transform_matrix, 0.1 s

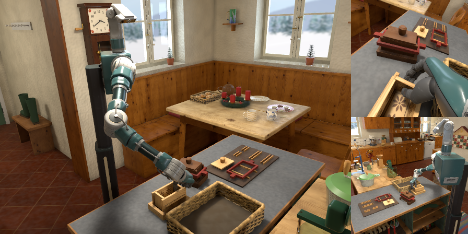R 233 -515 879, -20 32 -92, 86 51 -1, 15, tips 16 31 125, 23 62 125, 7 61 125, -10 42 57, -22 41 52. Base. Camera -24 -1565 1632, 22 91 -35, 97 -25 -4
matrix: -0.463 0.863 -0.204 0.233 0.801 0.505 0.321 -0.515 0.380 -0.014 -0.925 0.879; gripper: 0.015; thumb: 0.016 0.031 0.125; index: 0.023 0.062 0.125; middle: 0.007 0.061 0.125; ring: -0.010 0.042 0.057; little: -0.022 0.041 0.052
base: 0.000 0.000 0.000

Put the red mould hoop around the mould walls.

matrix: -0.463 0.863 -0.204 0.232 0.801 0.506 0.321 -0.516 0.380 -0.014 -0.925 0.879; gripper: 0.025; thumb: 0.015 0.026 0.124; index: 0.023 0.067 0.125; middle: 0.007 0.066 0.125; ring: -0.010 0.041 0.062; little: -0.021 0.040 0.056
